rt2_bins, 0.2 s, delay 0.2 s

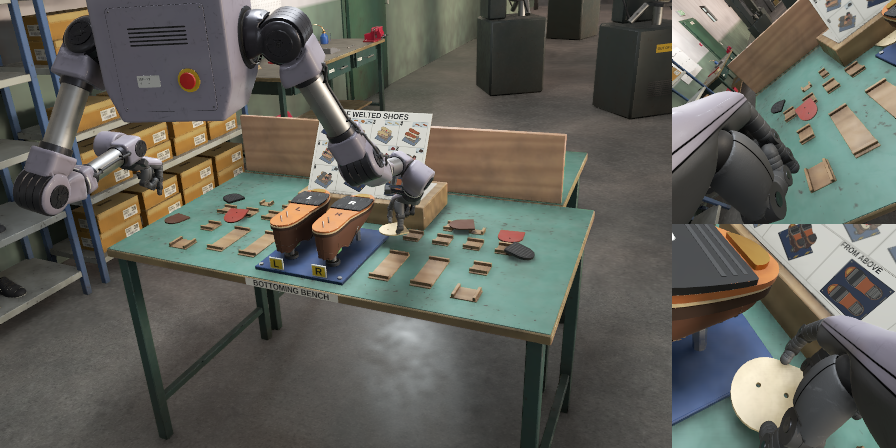R 480 -381 42, -7 18 -98, 95 31 -1, 42, tips 15 9 119, 24 86 119, 5 45 63, -12 43 56, -28 40 51. L 306 288 220, 16 0 -99, -97 18 -15, 0, tips 21 -44 80, 20 -47 125, 5 -44 75, -11 -40 66, -27 -38 60. Base. Camera -1281 -614 837, 89 21 -40, 20 -98 -7

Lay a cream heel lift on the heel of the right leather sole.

0 111 126 145 114 132 127 185 128 128 128 128 128 128 128 128 128 128 128 128 128 128 128 128 128 128 128 128 128 255 128 128 128 128 128 128 128 128 128 128 128 128 128 128 128 128 128 128
